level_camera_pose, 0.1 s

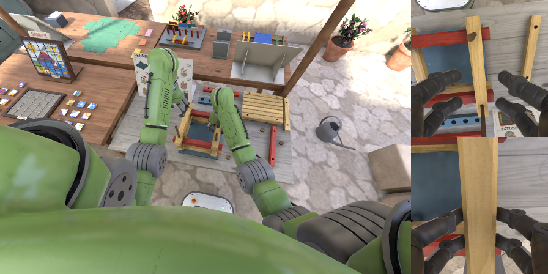R 69 703 396, 1 100 2, 98 -1 -19, 27, tips 19 -21 145, 18 22 146, -18 22 145, -18 -21 146. L -136 572 420, -1 100 0, -95 -1 32, 41, tips 19 28 146, 18 -29 147, -18 -29 146, -18 29 146. Base. Camera 913, 0 90 44, 100 0 0
R517676349501600502598499481027t500500500i500500500m500500500r500500500 L466643355499600500405499532041t500500500i500500500m500500500r500500500 B500500500

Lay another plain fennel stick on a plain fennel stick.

R517683349501600503598499482012t500530485i500456474m500457475r500543474
